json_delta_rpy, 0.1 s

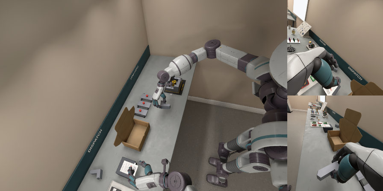R 650 -134 138, -32 13 -94, 61 79 -10, 25, tips 21 37 153, 34 82 154, 8 83 154. L 607 436 366, 71 -44 -55, -53 -85 0, 36, tips 22 -30 153, 34 -86 154, 9 -86 154. Base. Camera 370 550 1204, 35 -54 -77, -92 -35 -17

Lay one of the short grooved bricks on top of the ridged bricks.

{"right": {"position": {"x": 4.7, "y": -23.8, "z": 1.9}, "rotation": {"roll": 0.0, "pitch": 0.1, "yaw": -0.6}, "grip": 0.09}}
